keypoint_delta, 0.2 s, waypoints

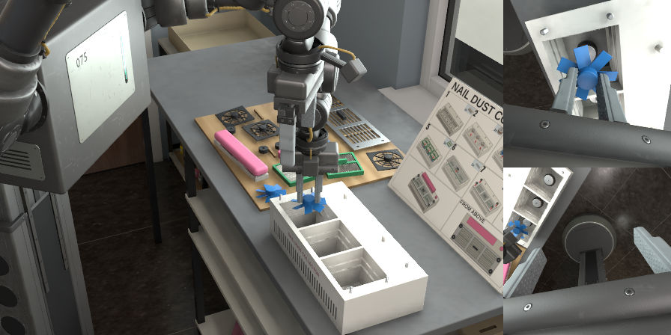R 63 554 942, 0 100 0, -31 0 -95, 110. L 107 858 1219, 0 100 0, 100 0 -6, 25. Base. Camera 988, -1 54 84, 100 1 0

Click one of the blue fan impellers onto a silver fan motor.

R500500500 L500517501475500501524500498 B500500500
